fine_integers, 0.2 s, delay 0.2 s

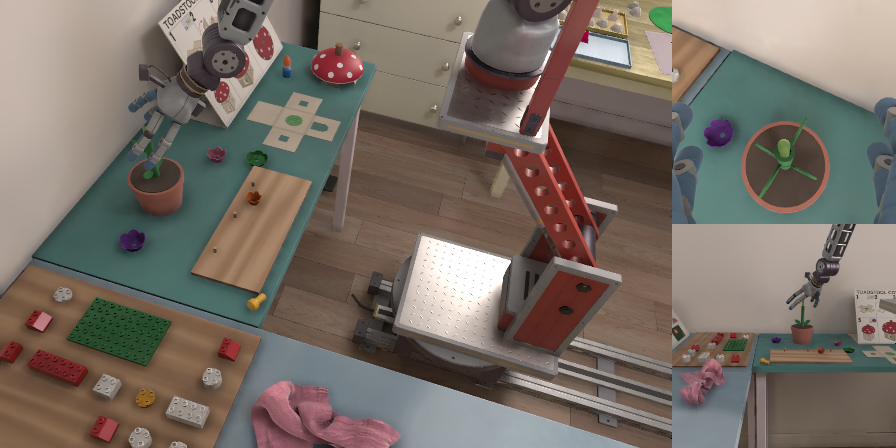R 798 377 201, 61 34 -72, 50 -87 0, 126, tips 18 -74 147, 18 73 147, -18 74 147, -18 -74 147. Camera 236 1086 938, 13 -64 -76, -95 -29 8
79848,37701,20050,-26556,-7061,-10808,12610,1842,-7361,14656,1842,7332,14674,-1842,7394,14686,-1842,-7385,14679

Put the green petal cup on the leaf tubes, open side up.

79073,36917,20586,-26703,-6326,-10417,10749,1842,-5942,14693,1842,6158,14694,-1842,6155,14710,-1842,-6148,14702
